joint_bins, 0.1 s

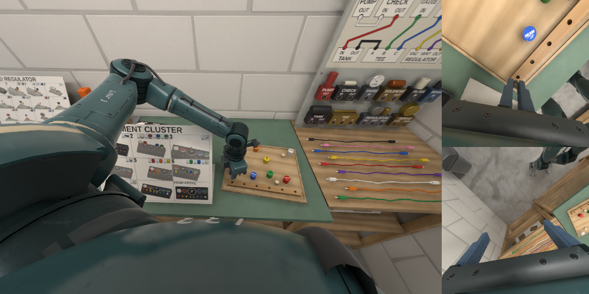R joints 18 120 -1 99 122 -102 8, 313 -475 445, 0 0 -100, 0 100 0, 110. L joints 90 40 -118 109 80 -64 -150, 401 169 70, 0 1 -100, -67 -75 -1, 10. Torso joints 502. Base. Head 31 47. Camera 97 41 579, 58 35 -73, 52 -86 0

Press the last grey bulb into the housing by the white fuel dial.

128 128 128 128 128 128 128 255 131 133 132 118 138 124 122 1 128 128 128 128 128 128
